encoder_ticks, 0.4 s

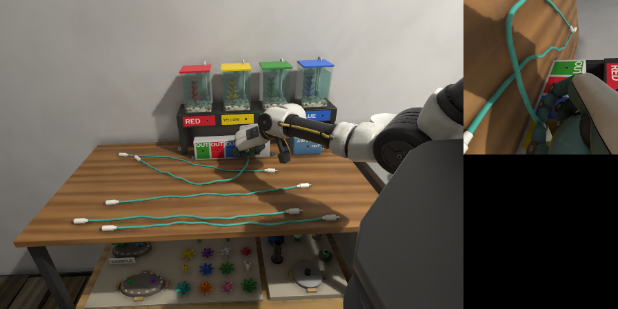R joints 25 11 63 20 -37 -67, 618 -343 29, 43 -46 -78, 73 68 0, 0, tips 19 37 105, 21 54 107, 7 45 63, -10 42 56, -22 42 51. Torso joints 434. Base. Camera 105 280 466, 60 -64 -48, -75 -67 -4
2327,2168,2763,2275,1629,1286,0,19,37,105,21,54,107,7,45,63,-10,42,56,-22,42,51,434,0,0,2048

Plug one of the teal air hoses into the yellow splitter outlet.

2258,2153,2908,2188,1567,1375,13,17,26,108,18,68,108,6,43,74,-10,40,66,-21,39,56,434,1,-1,2047
